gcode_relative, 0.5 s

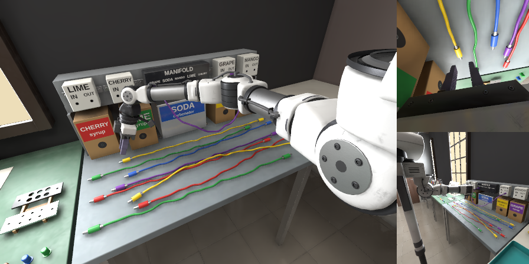R 838 298 71, -1 40 -91, -100 0 1, 28. Base. Camera 184 253 499, 77 -34 -54, -43 -90 -5

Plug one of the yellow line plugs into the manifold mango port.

G91 G1 X6.7 Y-4.6 Z-43.1 A15.5 B-0.1 C1.9 S28.4
